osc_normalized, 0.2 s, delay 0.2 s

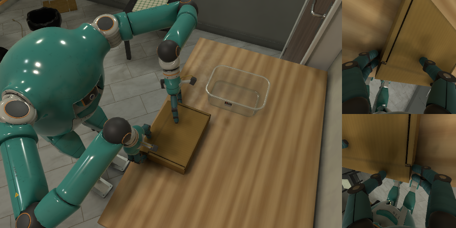R 444 -74 38, 3 38 -93, 12 -92 -37, 55, tips 0 -37 145, 12 35 146, -12 36 146. L 471 110 39, 28 -23 -93, 40 -85 33, 90, tips 0 54 145, 12 -53 147, -12 -54 147. Base. Camera 717 -402 818, -27 51 -82, 88 47 1

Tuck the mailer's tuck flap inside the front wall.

[0.001, 0.000, 0.009, 0.000, 0.000, 0.000, 0.16, 0.000, -0.001, 0.007, 0.000, 0.000, 0.000, 0.000, 0.000, 0.000, 0.000, 0.000, 0.000, 0.000, 0.000, 0.000, -0.19, 0.000, 0.006, 0.004, 0.000, 0.000, 0.000, 0.000, 0.000, 0.000, 0.000, 0.000, 0.000]
